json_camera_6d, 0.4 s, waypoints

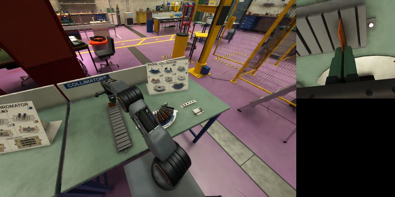R -288 23 824, 0 70 71, -43 -64 63, 2. Base. Camera 675, 0 -71 -71
{"arm": {"position": [-0.288, 0.023, 0.824], "rotation": [-0.902, 0.308, -0.303, -0.432, -0.643, 0.633], "gripper": 0.002}, "base": [0.000, 0.000, 0.000]}

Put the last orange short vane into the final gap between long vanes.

{"arm": {"position": [-0.288, 0.002, 0.803], "rotation": [-0.906, 0.302, -0.297, -0.423, -0.646, 0.635], "gripper": 0.000}, "base": [0.000, 0.000, 0.000]}
